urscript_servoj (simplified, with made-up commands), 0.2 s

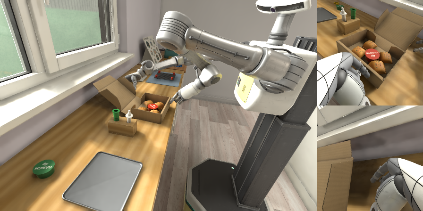R joints 62 46 -71 66 -60 24 -156, 770 -77 38, -7 79 -60, 99 0 -12, 53, tips 11 4 134, 16 99 135, 7 47 80, -11 44 71. L joints 104 25 -99 133 -126 90 25, 437 -18 67, 37 -56 -74, -60 -75 27, 52, tips 11 -4 134, 16 -97 135, 6 -47 81, -11 -43 71. Torso joints 642. Base. Camera 400 825 468, 15 -86 -48, -98 -21 7
right: servoj([1.0782, 0.8083, -1.2454, 1.1517, -1.0497, 0.4223, -2.7184])
right: rq_move(126)
right: set_thumb([0.011, 0.004, 0.134])
right: set_index([0.016, 0.099, 0.135])
right: set_middle([0.007, 0.047, 0.080])
right: set_ring([-0.011, 0.044, 0.071])
left: servoj([1.8167, 0.4390, -1.7194, 2.3202, -2.2051, 1.5652, 0.4390])
left: rq_move(128)
left: set_thumb([0.011, -0.004, 0.134])
left: set_index([0.016, -0.097, 0.135])
left: set_middle([0.006, -0.047, 0.081])
left: set_ring([-0.011, -0.043, 0.071])
set_torso([0.642])
set_base([0.000, 0.000, 0.0000])

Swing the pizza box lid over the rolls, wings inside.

right: servoj([1.0461, 0.7665, -1.2185, 1.1411, -1.0532, 0.3710, -2.7525])
right: rq_move(125)
right: set_index([0.016, 0.098, 0.135])
left: servoj([1.8175, 0.4422, -1.7191, 2.3112, -2.2047, 1.5580, 0.4296])
left: rq_move(127)
left: set_index([0.016, -0.098, 0.135])
left: set_middle([0.006, -0.047, 0.080])
